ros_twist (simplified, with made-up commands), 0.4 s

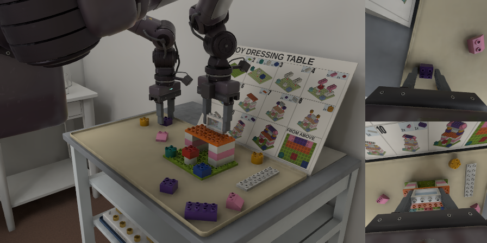R 553 -23 100, 0 0 -100, -3 -100 0, 63. L 592 253 26, 0 0 -100, -98 -21 0, 42. Base. Camera -60 -610 422, 60 72 -35, 77 -64 0

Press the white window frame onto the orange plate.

right_twist: {linear: {x: 0.000, y: 0.000, z: 0.010}, angular: {x: 0.00, y: 0.00, z: 0.00}}
right_gripper: {position: 0.053}
left_twist: {linear: {x: 0.000, y: -0.002, z: 0.000}, angular: {x: 0.00, y: 0.00, z: 0.00}}
left_gripper: {position: 0.042}
cmd_vel: {linear: {x: 0.000, y: 0.000}, angular: {z: 0.000}}
